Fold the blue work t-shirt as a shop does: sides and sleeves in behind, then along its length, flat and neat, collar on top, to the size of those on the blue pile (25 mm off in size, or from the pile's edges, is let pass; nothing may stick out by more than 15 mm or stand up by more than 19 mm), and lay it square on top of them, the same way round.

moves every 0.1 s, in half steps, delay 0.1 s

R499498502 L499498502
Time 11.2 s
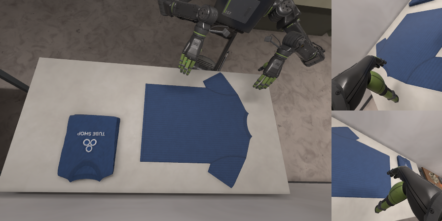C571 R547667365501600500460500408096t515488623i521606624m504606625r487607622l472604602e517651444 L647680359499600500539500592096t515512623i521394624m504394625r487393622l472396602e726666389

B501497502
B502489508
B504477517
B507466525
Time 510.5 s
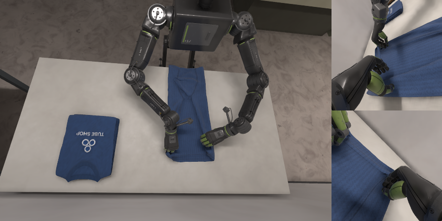C571 R531732269500600496514496401000t515541623i521554625m504555624r487552622l473554609e477685353 L581721281497600499593503538044t515483624i521424625m504423625r488423621l472422609e645678353

Rt500503499l500499500
Rt500505499i500497499m500499500
hold
R499496502t501504499
Rt501502499i500498499
Rt501500500i500498500r500499500
Rt500499500i500499500m500501500
Rt500499501m500501501
Rt500498501
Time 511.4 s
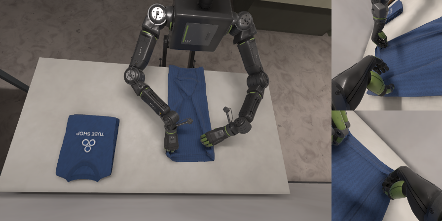C571 R530732269500600496514496401000t515542623i521554625m504554625r487550622l473553609e476685353 L581721281497600499593503538044t515483624i521424625m504423625r488423621l472422609e645678353

hold
Rt500493502i500506502m500506502r499506502l498505501
R500498500t499473504i501522504m499524504r498528505l495523503
R501498498t500454501i500544501m500544502r498543503l498543497
R501498496498500499500t501457498i499536499m500544498r500542499l502542491
R501502496t501461493i499530495m501534495r503525497l504525491
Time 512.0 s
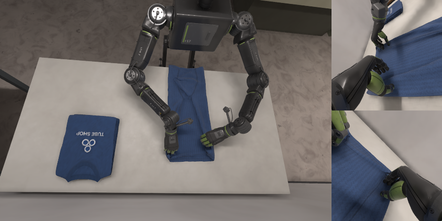C571 R531731268501600496514496401061t514510627i522586628m504587629r485585627l468586610e477685353 L581721281497600499593503538044t515483624i521424625m504423625r488423621l472422609e645678353

R499502497t501473492m500515496r502513497l503510495
R499498497t501481493i500509497m500503499r501508497l500506497
R501496496i500501500m500497501l499505497
R501496496t499505502
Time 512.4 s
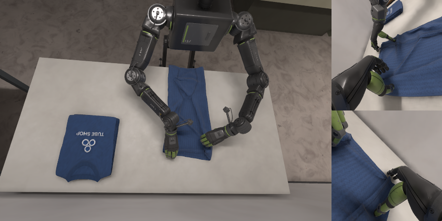C571 R531732267501600495514495401096t516477619i521606624m504609624r487605622l472603603e478685352 L581721281497600499593503538044t515483624i521424625m504423625r488423621l472422609e645678353

R499498496t499510505
R499498496t499511504
R501496496l500503498
R501496496
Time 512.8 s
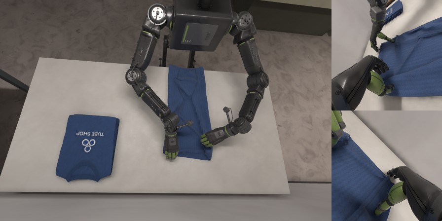C571 R531732266501600495514495401096t515486622i521606624m504606625r487607622l472601604e479684352 L581721281497600499593503538044t515483624i521424625m504423625r488423621l472422609e645678353

R501498496t500502501
R501498496
R501496496
R499496496
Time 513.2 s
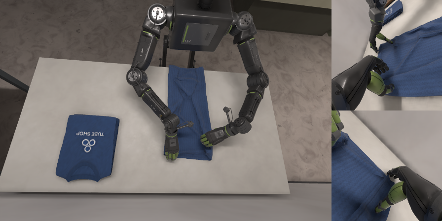C571 R531732265501600495514495401096t515488623i521606624m504606625r487607622l473601604e480684351 L581721281497600499593503538044t515483624i521424625m504423625r488423621l472422609e645678353

R499498497
R501498498
R501498496
R501498496
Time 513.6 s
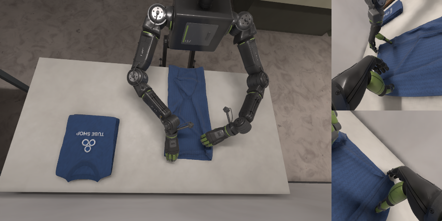C571 R531732263501600495514495401096t515488623i521606624m504606625r487607622l473601604e481684351 L581721281497600499593503538044t515483624i521424625m504423625r488423621l472422609e645678353

R501498496
R501496496
R499496496
R499498496
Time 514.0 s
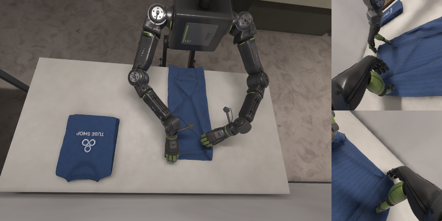C571 R532732262501600495514495401096t515488623i521606624m504606625r487607622l473601604e482683350 L581721281497600499593503538044t515483624i521424625m504423625r488423621l472422609e645678353

R499498496
R501498496
R501498496
R501496496
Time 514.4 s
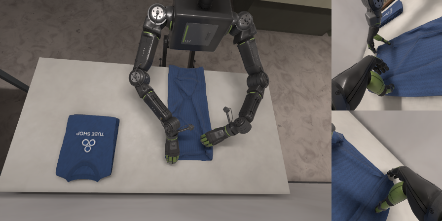C571 R532732261501600495514495401096t515488623i521606624m504606625r487607622l473601604e484683349 L581721281497600499593503538044t515483624i521424625m504423625r488423621l472422609e645678353

R501496496
R499496496
R499496496
R499496496
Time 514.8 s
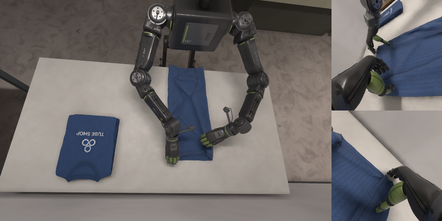C571 R532731259501600496514495401096t515488623i521606624m504606625r487607622l473601604e485682349 L581721281497600499593503538044t515483624i521424625m504423625r488423621l472422609e645678353

R499498497
R501498498
R501496496
R502496494
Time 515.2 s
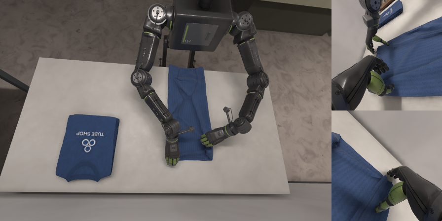C571 R532731258501600495514495401096t515488623i521606624m504606625r487607622l473601604e486682348 L581721281497600499593503538044t515483624i521424625m504423625r488423621l472422609e645678353

R501498496
R501498498
hold
hold
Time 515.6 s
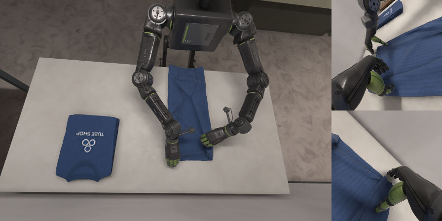C571 R532731257501600495514495401096t515488623i521606624m504606625r487607622l473601604e488681348 L581721281497600499593503538044t515483624i521424625m504423625r488423621l472422609e645678353

hold
R497490503497500501500t500506501i500490501m500493500r500493500l499493503
R497482503t500511501i500484501m500488500r500488500l500489505 L499502502
R499476504498500499500t500515501i500486501m500488500r500488500l500488504 L499506504
